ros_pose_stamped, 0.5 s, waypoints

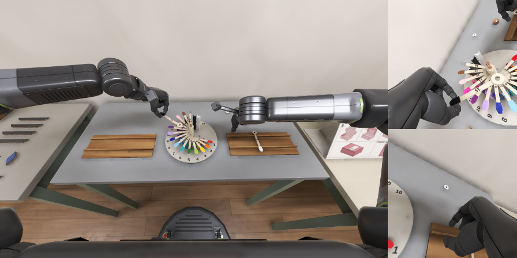R 457 -178 951, 1 1 -100, 95 -31 0, 9, tips 14 30 124, 15 64 125, 6 44 74, -10 41 66, -22 39 60. L 472 128 1022, -1 1 -100, -83 56 1, 3, tips 15 -34 124, 16 -59 125, 6 -44 66, -9 -40 58, -20 -37 55. Base. Head 0 49. Camera 86 0 1390, 64 0 -77, 0 -100 0
right_pose: {position: {x: 0.4573, y: -0.1777, z: 0.9505}, orientation: {x: -0.809, y: -0.588, z: -0.005, w: 0.001}}
right_gripper: {position: 0.0087}
right_thumb: {thumb_x: 0.0145, thumb_y: 0.0302, thumb_z: 0.1240}
right_index: {index_x: 0.0152, index_y: 0.0640, index_z: 0.1252}
right_middle: {middle_x: 0.0064, middle_y: 0.0438, middle_z: 0.0742}
right_ring: {ring_x: -0.0100, ring_y: 0.0405, ring_z: 0.0658}
right_little: {little_x: -0.0216, little_y: 0.0388, little_z: 0.0596}
left_pose: {position: {x: 0.4716, y: 0.1284, z: 1.0222}, orientation: {x: 0.469, y: -0.883, z: -0.006, w: 0.000}}
left_gripper: {position: 0.0025}
left_thumb: {thumb_x: 0.0147, thumb_y: -0.0341, thumb_z: 0.1242}
left_index: {index_x: 0.0162, index_y: -0.0594, index_z: 0.1254}
left_middle: {middle_x: 0.0064, middle_y: -0.0439, middle_z: 0.0657}
left_ring: {ring_x: -0.0094, ring_y: -0.0403, ring_z: 0.0583}
left_little: {little_x: -0.0199, little_y: -0.0372, little_z: 0.0550}
base: {forward: 0.0000, left: 0.0000, turn_left: 0.000}
head: {pan: -0.003, tilt: 0.849}

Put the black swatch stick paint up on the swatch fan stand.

right_pose: {position: {x: 0.4196, y: -0.2545, z: 0.9299}, orientation: {x: -0.979, y: -0.205, z: 0.001, w: 0.000}}
right_gripper: {position: 0.0084}
right_thumb: {thumb_x: 0.0145, thumb_y: 0.0300, thumb_z: 0.1241}
right_index: {index_x: 0.0150, index_y: 0.0637, index_z: 0.1251}
right_middle: {middle_x: 0.0062, middle_y: 0.0431, middle_z: 0.0734}
right_ring: {ring_x: -0.0100, ring_y: 0.0406, ring_z: 0.0659}
right_little: {little_x: -0.0211, little_y: 0.0389, little_z: 0.0589}
left_pose: {position: {x: 0.5156, y: 0.0503, z: 1.0210}, orientation: {x: 0.076, y: -0.997, z: 0.000, w: 0.001}}
left_gripper: {position: 0.0000}
left_thumb: {thumb_x: 0.0159, thumb_y: -0.0459, thumb_z: 0.1206}
left_index: {index_x: 0.0176, index_y: -0.0476, index_z: 0.1216}
left_middle: {middle_x: 0.0063, middle_y: -0.0438, middle_z: 0.0662}
left_ring: {ring_x: -0.0097, ring_y: -0.0398, ring_z: 0.0581}
left_little: {little_x: -0.0192, little_y: -0.0371, little_z: 0.0553}
base: {forward: 0.0001, left: 0.0006, turn_left: 0.000}
head: {pan: -0.002, tilt: 0.846}
